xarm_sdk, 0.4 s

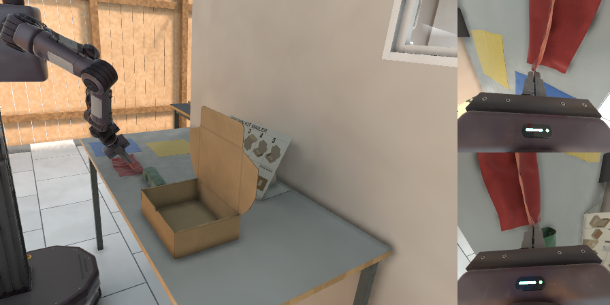R 426 -122 874, 57 9 -81, 82 0 57, 2. L 427 109 874, 57 7 -82, -82 -1 -57, 2. Base. Camera 137 -1573 1461, 46 82 -34, 88 -47 6
right.set_servo_cartesian([426.2, -122.0, 873.9, 144.8, -4.4, 93.1])
right.set_gripper_position(14)
left.set_servo_cartesian([427.0, 108.5, 874.1, -145.1, 3.0, -87.5])
left.set_gripper_position(15)
base.move(0.0, 0.0, 0.0)

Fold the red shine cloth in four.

right.set_servo_cartesian([404.7, -123.4, 849.5, 135.9, -3.4, 92.8])
right.set_gripper_position(0)
left.set_servo_cartesian([405.3, 107.8, 850.4, -135.8, 2.0, -87.7])
left.set_gripper_position(2)
base.move(0.1, 0.1, 0.0)
